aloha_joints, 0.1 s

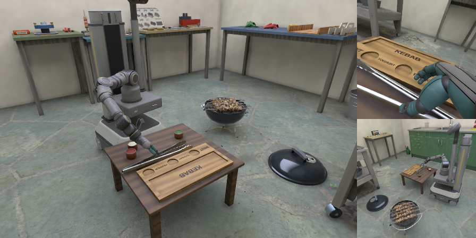R joints 71 83 63 71 -30 32 -15, 582 -202 360, 8 51 -85, 99 -15 0, 56, tips 13 6 105, 18 74 105, 4 73 105. Torso joints 84. Base. Camera 1368 -753 1019, -66 61 -44, 68 73 -1
[1.237, 1.441, 1.101, 1.245, -0.516, 0.567, -0.269, 0.69, 0.013, 0.006, 0.105, 0.018, 0.074, 0.105, 0.004, 0.073, 0.105, 0.084, 0.000, 0.000, 0.000]

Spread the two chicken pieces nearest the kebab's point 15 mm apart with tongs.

[1.222, 1.498, 1.085, 1.213, -0.523, 0.545, -0.304, 0.69, 0.013, 0.005, 0.105, 0.018, 0.074, 0.105, 0.003, 0.073, 0.105, 0.084, 0.000, 0.000, 0.000]
